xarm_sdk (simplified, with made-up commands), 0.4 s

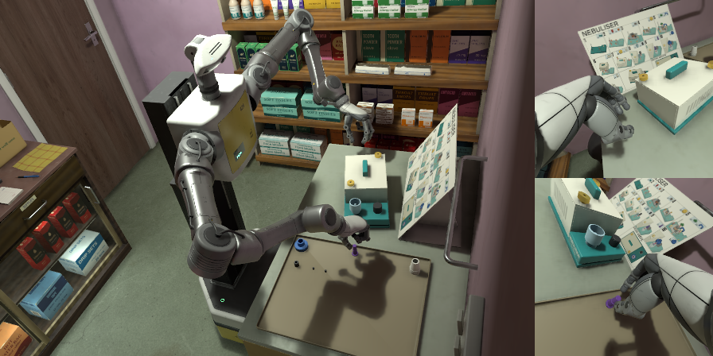R 561 -180 62, 3 3 -100, 65 76 4, 11, tips 15 31 135, 16 69 136, 7 47 80, -11 44 71. L 462 289 110, 9 -36 -93, -99 3 -11, 31, tips 15 -27 134, 26 -74 135, 7 -74 135, -11 -44 71. Base. Camera 832 -1061 1168, -39 65 -65, 91 37 -18
right.set_servo_cartesian([561.4, -180.5, 62.0, 177.9, 0.2, 139.3])
right.set_gripper_position(89)
right.move_thumb(15.3, 31.0, 134.6)
right.move_index(16.3, 69.3, 135.9)
right.move_middle(6.8, 46.8, 80.4)
right.move_ring(-11.0, 43.7, 71.4)
left.set_servo_cartesian([461.9, 288.5, 109.7, -173.1, -21.0, -94.2])
left.set_gripper_position(253)
left.move_thumb(14.8, -27.3, 133.6)
left.move_index(25.9, -74.5, 135.2)
left.move_middle(6.7, -74.3, 134.8)
left.move_ring(-10.9, -43.5, 70.9)
base.move(0.0, 0.0, 0.0)

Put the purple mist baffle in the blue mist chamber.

right.set_servo_cartesian([560.9, -179.9, 50.0, 177.8, 0.0, 139.0])
right.set_gripper_position(0)
right.move_thumb(16.0, 38.3, 133.6)
right.move_index(17.0, 60.2, 135.0)
right.move_middle(6.8, 46.6, 80.3)
right.move_ring(-11.0, 43.5, 71.0)
left.set_servo_cartesian([462.1, 288.3, 109.7, -173.1, -21.0, -94.2])
left.move_thumb(14.6, -27.2, 133.6)
left.move_index(25.8, -74.2, 135.3)
left.move_ring(-10.9, -43.5, 71.0)
